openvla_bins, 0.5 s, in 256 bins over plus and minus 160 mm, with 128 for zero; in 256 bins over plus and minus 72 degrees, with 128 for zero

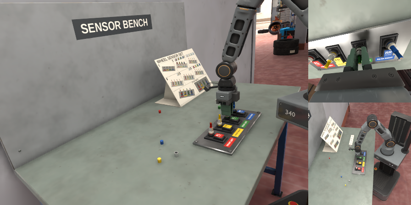R 316 40 883, 13 93 34, 65 -34 68, 13. Base. Camera 435, -13 -93 -34

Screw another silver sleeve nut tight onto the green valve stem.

128 128 128 139 205 156 0 128 128 128
